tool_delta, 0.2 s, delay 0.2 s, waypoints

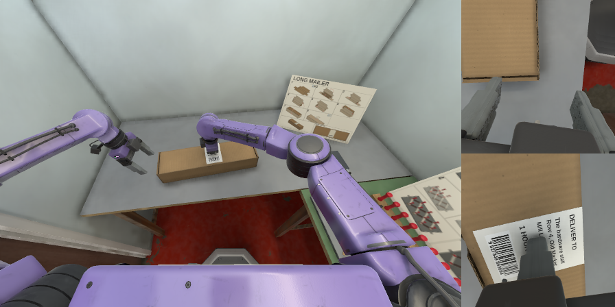R -88 585 459, -4 98 20, -21 -21 96, 0. L -335 504 343, 31 95 1, 0 1 -100, 80. Base. Head 0 53. Camera 686, 0 80 61, 100 0 0

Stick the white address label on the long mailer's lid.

R501522494499500500501 L500499500500501498500 B500500500 E499500
